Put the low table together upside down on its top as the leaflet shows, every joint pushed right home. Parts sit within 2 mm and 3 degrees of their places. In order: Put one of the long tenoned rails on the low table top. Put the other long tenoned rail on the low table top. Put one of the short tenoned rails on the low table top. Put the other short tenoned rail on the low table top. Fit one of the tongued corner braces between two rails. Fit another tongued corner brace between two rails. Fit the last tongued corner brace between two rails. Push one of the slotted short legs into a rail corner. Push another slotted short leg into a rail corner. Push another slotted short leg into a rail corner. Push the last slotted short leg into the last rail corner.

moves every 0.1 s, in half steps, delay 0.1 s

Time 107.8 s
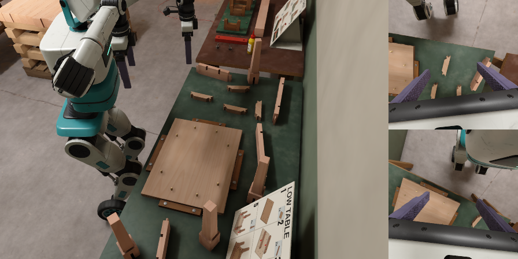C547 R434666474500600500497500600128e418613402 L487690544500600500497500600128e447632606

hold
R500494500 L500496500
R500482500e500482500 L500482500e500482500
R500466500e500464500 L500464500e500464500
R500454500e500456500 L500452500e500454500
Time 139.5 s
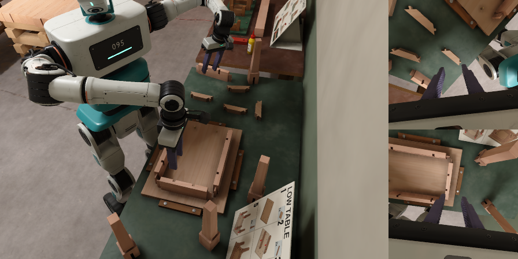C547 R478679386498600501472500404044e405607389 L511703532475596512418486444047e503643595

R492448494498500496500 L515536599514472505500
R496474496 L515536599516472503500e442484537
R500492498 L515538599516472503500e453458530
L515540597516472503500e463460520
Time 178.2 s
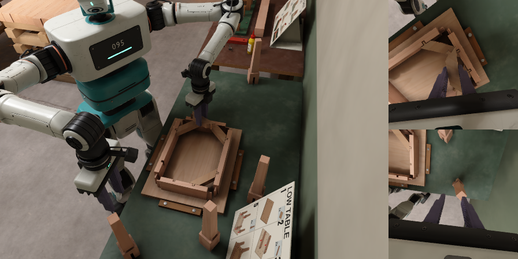C547 R441672346500600500472500404044e373608379 L497718457501600500566499576027e531631517

L446486409498518500500e471492402
L448484409498518500500e463494404
L448486409498518500500
L448488409498520500500
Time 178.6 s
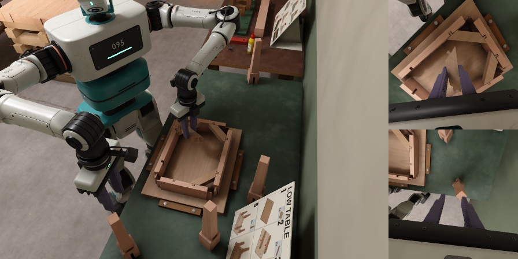C547 R441672346500600500472500404044e373608379 L486715437501600500575499566027e523629496

L446494409498520500500
L446504409498518500500
L450520414498518500500
L456536422498516500500
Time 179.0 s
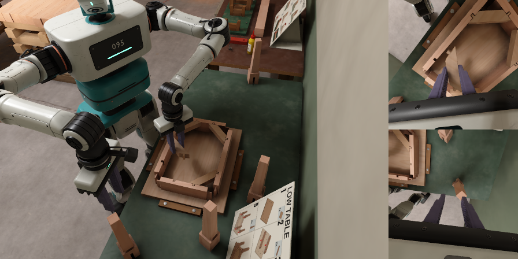C547 R441672346500600500472500404044e373608379 L473715417500600500584499554027e510633478

L472544449498510500500
L489542475
L500526492
hold
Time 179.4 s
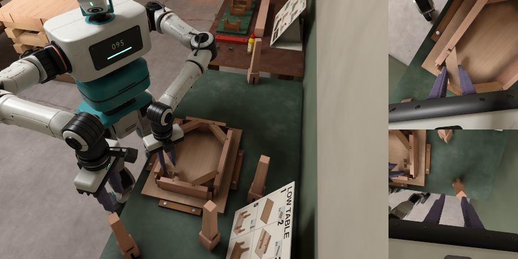C547 R441672346500600500472500404044e373608379 L468723408500600500587500549027e503639472

hold
hold
L502508502498502500500
L502516502
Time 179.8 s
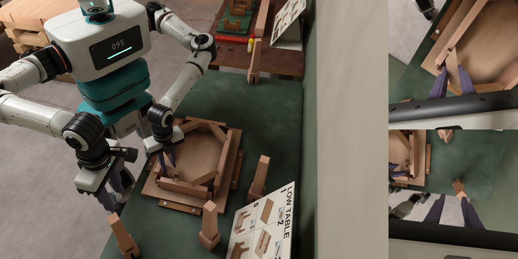C547 R441672346500600500472500404044e373608379 L468724408500600499587500548027e504639473

L502520502
L500520500
L498524500498500500500
L500528500
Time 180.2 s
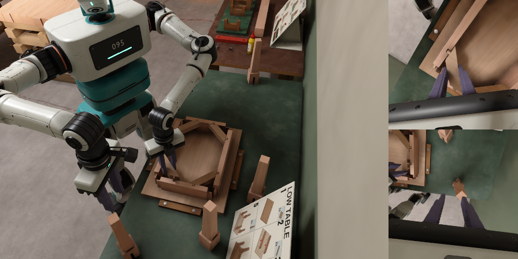C547 R441672346500600500472500404044e373608379 L468729408500600498588501548027e504642473

L502528500
L500528500
L500518500
L500512502
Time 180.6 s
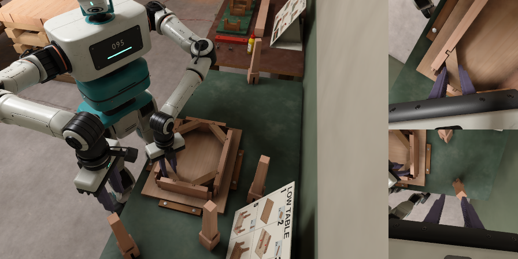C547 R441672346500600500472500404044e373608379 L468733408500600498588501548027e503644472

hold
hold
R498502494500516500515 L500508502502500500510
R497502488500532500500 L500504502502500500514
R493504482500546500500
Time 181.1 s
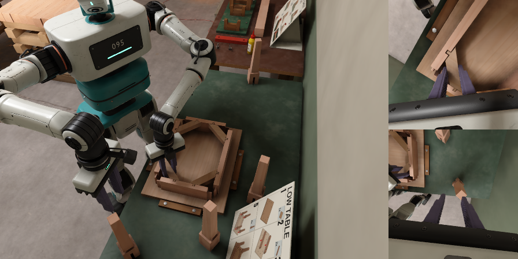C547 R440672345500600500461500408044e373608379 L468733408501600498588500548028e503644472

R491508482500556500500 L500500502
R491516480500560500500 L500478504
R491522480500558500500 L500456510500498500500
R493528486500542500500 L498434532500494500500
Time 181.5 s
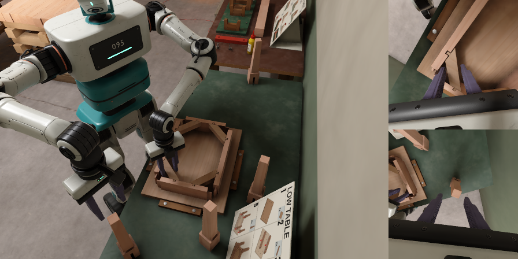C547 R438676340500600500423500436059e373610378 L468727410501600498587500549041e504641473

R496528492500524500500 L500420552500490500500
R498516498498510500500 L517416559500486500500
L537418558502484500500e545442554
R500500500 L554420549502484502500
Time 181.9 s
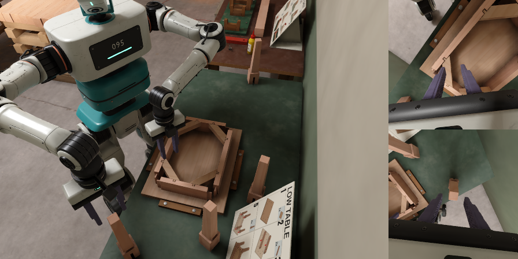C547 R438679340500600500419500442059e373611378 L474709422501600498581501558041e514629483

L562420541502484502500
L568422537504484500500
L572424536504484500500
L573424532502484500500
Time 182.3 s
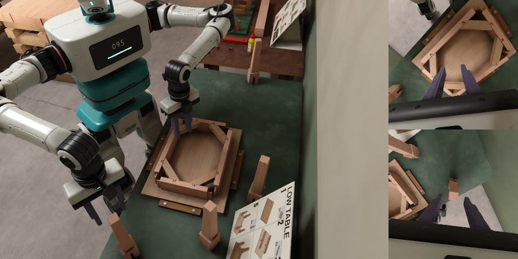C547 R438679340500600500419500442059e373611378 L487694429500600498575501566041e522621496

R500500500 L575424530502484500500
L575426530502484500500
L573430528502486500500
L559444521502488500500
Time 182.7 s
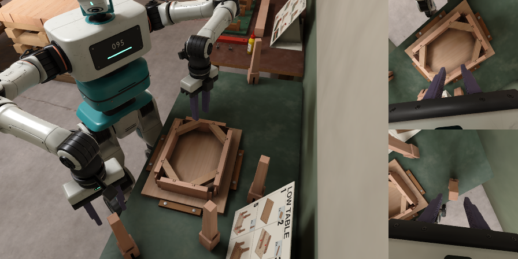C547 R438679340500600500419500442059e373611377 L505676436500600499566501575041e525615508

L539462514502492500500e499478520
L520482507502496498500e498486510
Re504494502 L506494502
hold
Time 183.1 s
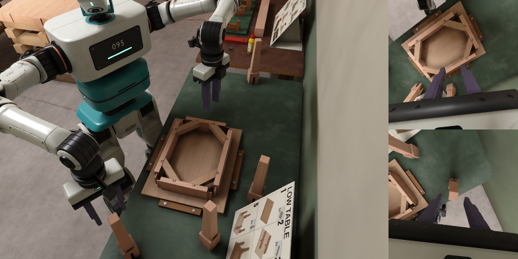C547 R438679340500600500419500442059e373610378 L508672437500600500563500577041e525613510

hold
R500516498
R502532498
R500546498
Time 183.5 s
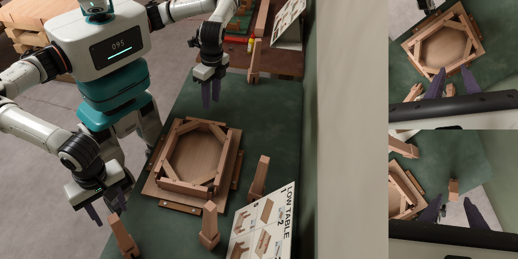C547 R438683339500600500419500442059e373612377 L508672437501600500563500577041e525613510

R500554498
R500556500
R500556500
R500556500
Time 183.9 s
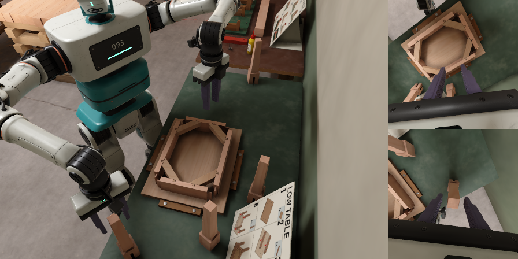C547 R438695339500600500419500442059e373616376 L508672437501600500563500577041e525612510

R500554500500500500482
R500546500
R502536500
R500522502
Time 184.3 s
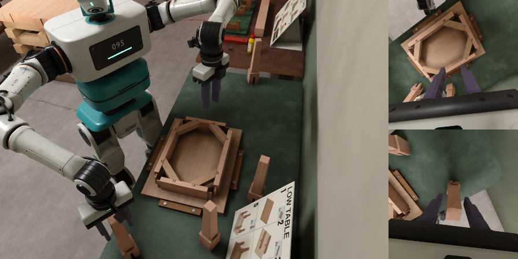C547 R438706339500600500419500442041e374621375 L508672437501600500563500577041e525613510

hold
hold
R500498500500500500460
hold
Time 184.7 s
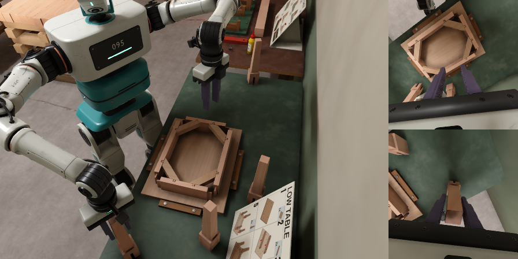C547 R438706339500600500419500442032e374621375 L508672437501600500563500577041e525613510

hold
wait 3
R504482510500498500500
R507464526500492500500
R513450553500482498500e488464507
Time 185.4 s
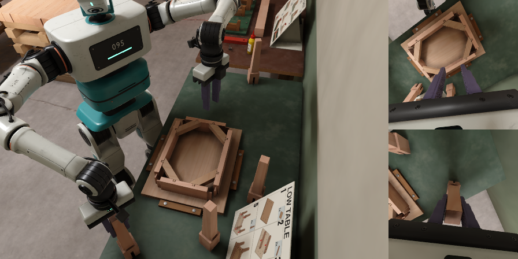C547 R439701343500600500422500438032e373619375 L508672437501600500563500577041e525613510

R520446577500476498500
R524448591500472500500
R523452597502470502500
R525456599502468502500
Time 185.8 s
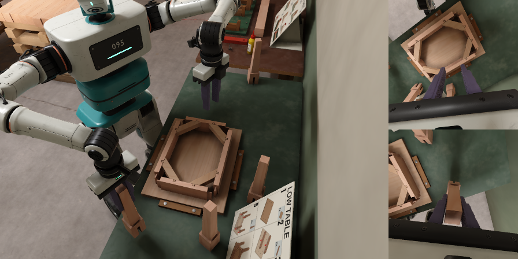C547 R444690363500600499437500422032e371611377 L508672437501600500563500577041e525612510

R525460599502468500500
R525462601502468500500
R525466601502468500500e523470515
R525472601502468500500
